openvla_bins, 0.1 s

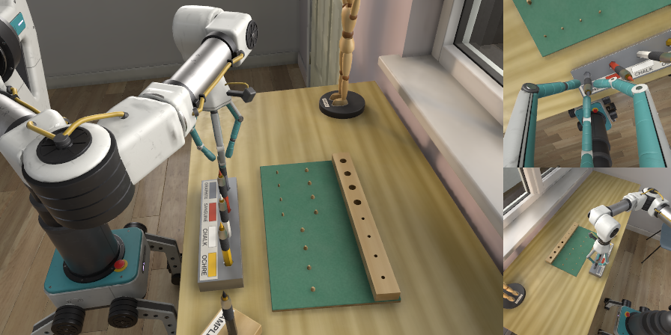R -69 -22 870, 8 76 65, -75 48 -47, 27, tips 0 -20 199, 17 10 199, -17 10 199. Base. Camera 1411, -8 -76 -65

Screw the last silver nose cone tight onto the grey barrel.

128 128 128 124 94 99 39 128 128 128 128 128 128 128 128 128 128 128 128
